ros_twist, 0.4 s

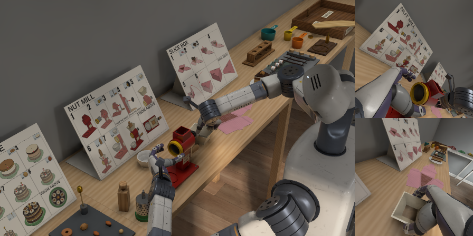R 634 -320 896, 34 4 -94, 12 -99 0, 71, tips 15 5 124, 24 92 125, 6 90 125, -10 40 65, -22 39 59. L 587 -48 977, -1 -100 -4, -100 0 8, 77, tips 15 -1 125, 24 -93 125, 6 -93 126, -10 -43 59, -22 -41 53. Base. Camera -162 987 1956, 48 -69 -55, -82 -58 1

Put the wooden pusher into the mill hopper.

right_twist: {linear: {x: 0.000, y: 0.000, z: 0.000}, angular: {x: 0.00, y: 0.00, z: 0.00}}
right_gripper: {position: 0.054}
right_thumb: {thumb_x: 0.002, thumb_y: 0.035, thumb_z: -0.009}
right_index: {index_x: -0.002, index_y: -0.026, index_z: -0.003}
right_middle: {middle_x: 0.000, middle_y: -0.027, middle_z: -0.005}
right_ring: {ring_x: 0.000, ring_y: 0.000, ring_z: -0.009}
right_little: {little_x: 0.001, little_y: 0.001, little_z: -0.007}
left_twist: {linear: {x: -0.043, y: 0.154, z: 0.172}, angular: {x: 1.00, y: -0.25, z: -0.03}}
left_gripper: {position: 0.074}
left_thumb: {thumb_x: 0.000, thumb_y: -0.003, thumb_z: 0.000}
left_index: {index_x: 0.000, index_y: 0.004, index_z: 0.000}
left_middle: {middle_x: 0.000, middle_y: 0.006, middle_z: 0.000}
left_ring: {ring_x: 0.000, ring_y: 0.007, ring_z: 0.009}
left_little: {little_x: 0.000, little_y: 0.003, little_z: 0.010}
cmd_vel: {linear: {x: 0.000, y: 0.000}, angular: {z: 0.000}}
